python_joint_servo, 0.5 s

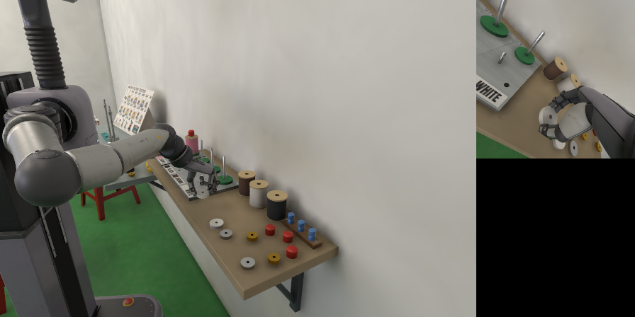R joints 85 63 88 132 -128 -67 62, 442 -99 65, 0 0 -100, 97 26 0, 30, tips 12 16 104, 20 58 105, 5 59 105, -8 35 49. Torso joints 763. Base. Camera 491 -835 462, 7 92 -38, 100 -7 -1
arm.servo_j([1.478, 1.104, 1.540, 2.304, -2.237, -1.163, 1.078])
arm.gripper.move(0.030)
arm.move_thumb(0.012, 0.016, 0.104)
arm.move_index(0.020, 0.058, 0.105)
arm.move_middle(0.005, 0.059, 0.105)
arm.move_ring(-0.008, 0.035, 0.049)
torso.move(0.763)
base.move(0.000, 0.000, 0.000)

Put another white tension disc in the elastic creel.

arm.servo_j([1.537, 0.603, 1.572, 2.190, -2.134, -1.192, 1.005])
arm.gripper.move(0.015)
arm.move_thumb(0.013, 0.028, 0.102)
arm.move_index(0.019, 0.052, 0.104)
arm.move_middle(0.005, 0.054, 0.104)
arm.move_ring(-0.008, 0.035, 0.047)
torso.move(0.761)
